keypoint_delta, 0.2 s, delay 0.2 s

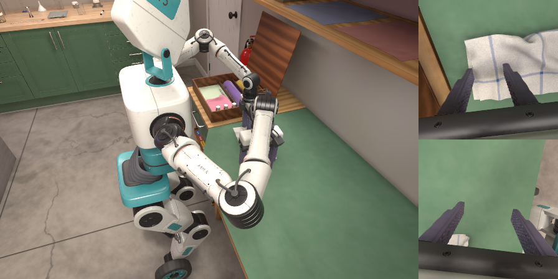R 157 660 600, 1 100 0, -98 1 -22, 89. L 181 795 996, 1 100 -2, 23 -2 -97, 56. Base. Camera 812, -1 66 75, 100 1 0

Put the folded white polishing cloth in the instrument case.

L500507501499500498500501498 B500500500
